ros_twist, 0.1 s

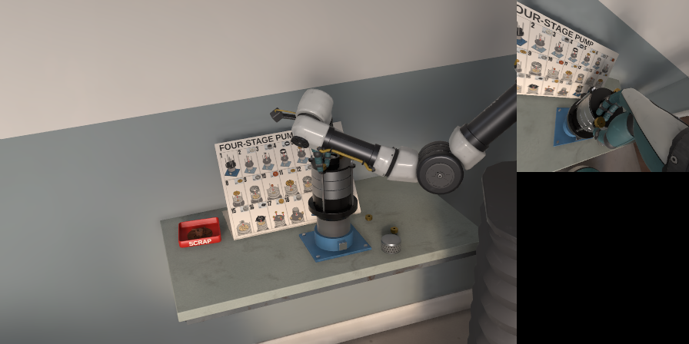R 522 -316 281, 0 0 -100, -1 -100 0, 22, tips 15 27 124, 24 66 125, 5 62 124, -10 42 57, -22 41 52. Base. Camera 247 947 880, 31 -85 -43, -95 -30 -9

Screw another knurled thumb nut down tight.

twist: {linear: {x: -0.003, y: -0.001, z: 0.001}, angular: {x: 0.03, y: -0.02, z: 1.91}}
gripper: {position: 0.029}
thumb: {thumb_x: 0.000, thumb_y: 0.000, thumb_z: 0.000}
index: {index_x: 0.000, index_y: 0.000, index_z: 0.000}
middle: {middle_x: 0.004, middle_y: 0.010, middle_z: 0.001}
ring: {ring_x: 0.001, ring_y: -0.007, ring_z: 0.014}
little: {little_x: -0.005, little_y: 0.004, little_z: 0.011}
cmd_vel: {linear: {x: 0.000, y: 0.000}, angular: {z: 0.00}}
